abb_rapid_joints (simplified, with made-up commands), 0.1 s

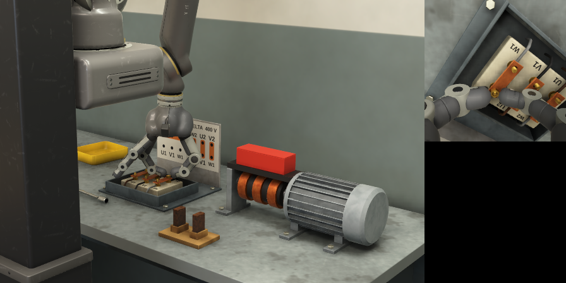R joints -9 60 19 110 -56 22 -61, 481 215 51, -1 3 -100, -56 83 3, 8, tips 0 -17 158, 30 118 162, 0 14 160, -30 118 163. Torso joints 941. Base. Camera -714 -910 573, 74 62 -26, 64 -77 1
MoveAbsJ [-9.2,59.7,18.8,109.8,-56.3,21.7,-61.1], v10, fine, tool0;
g_MoveTo 8.4;
Set_thumb [0.0,-17.4,158.2];
Set_index [30.3,118.1,162.4];
Set_middle [0.0,14.4,160.5];
Set_ring [-30.3,117.9,163.0];
Set_torso [941.5];
Set_base [0.0,0.0,0.0];

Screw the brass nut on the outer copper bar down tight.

MoveAbsJ [-6.1,60.9,22.7,109.2,-62.3,25.9,-85.4], v200, fine, tool0;
Set_thumb [0.0,-17.1,158.4];
Set_index [30.3,124.0,157.5];
Set_middle [0.0,14.3,160.3];
Set_ring [-30.3,123.3,158.3];
Set_torso [940.6];
